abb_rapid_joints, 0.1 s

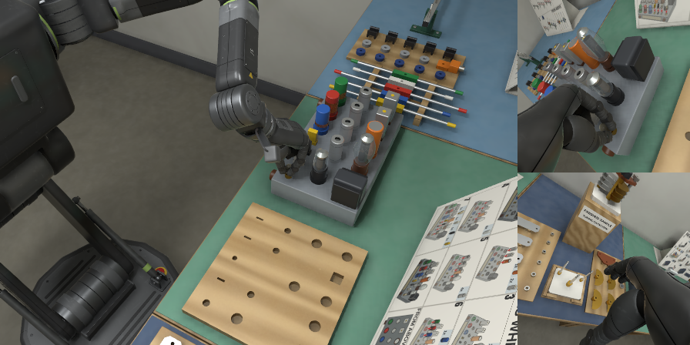R joints 112 75 -88 117 -105 85 -127, 443 -354 247, 0 0 -100, 98 -19 0, 96, tips 15 -12 123, 21 106 124, 4 106 125, -13 107 122, -28 104 102. L joints 106 48 -117 109 62 -90 122, 482 297 71, -1 -1 -100, -52 -86 1, 0, tips 11 -37 125, 25 -46 123, 7 -45 69, -10 -41 63, -22 -40 56. Torso joints 308. Base. Camera 773 -258 807, -35 54 -77, 84 54 -1
T_ROB_R: MoveAbsJ [111.8,74.7,-87.5,116.7,-104.9,84.6,-127.5], vmax, fine, tool0;
T_ROB_R: g_MoveTo 96.0;
T_ROB_R: Set_thumb [14.9,-12.0,123.1];
T_ROB_R: Set_index [21.1,105.7,124.2];
T_ROB_R: Set_middle [3.9,106.2,125.3];
T_ROB_R: Set_ring [-12.6,106.7,121.6];
T_ROB_R: Set_little [-28.2,104.4,102.2];
T_ROB_L: MoveAbsJ [105.5,47.5,-116.7,108.6,62.1,-90.3,122.5], vmax, fine, tool0;
T_ROB_L: g_MoveTo 0.0;
T_ROB_L: Set_thumb [10.9,-37.4,125.2];
T_ROB_L: Set_index [24.5,-46.5,123.2];
T_ROB_L: Set_middle [7.0,-45.0,69.3];
T_ROB_L: Set_ring [-9.9,-40.8,63.2];
T_ROB_L: Set_little [-21.6,-40.0,56.1];
Set_torso [308.3];
Set_base [0.0,0.0,0.0];

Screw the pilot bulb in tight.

T_ROB_R: MoveAbsJ [111.7,74.8,-87.5,116.7,-104.9,84.5,-127.6], vmax, fine, tool0;
T_ROB_L: MoveAbsJ [105.5,47.7,-116.8,108.5,61.9,-90.4,122.4], vmax, fine, tool0;
T_ROB_L: g_MoveTo 2.2;
T_ROB_L: Set_thumb [4.9,-32.9,124.7];
T_ROB_L: Set_index [26.2,-58.9,125.7];
T_ROB_L: Set_middle [6.9,-45.0,68.5];
T_ROB_L: Set_ring [-9.9,-40.8,63.3];
T_ROB_L: Set_little [-21.4,-40.0,56.1];
Set_base [0.0,0.1,0.0];
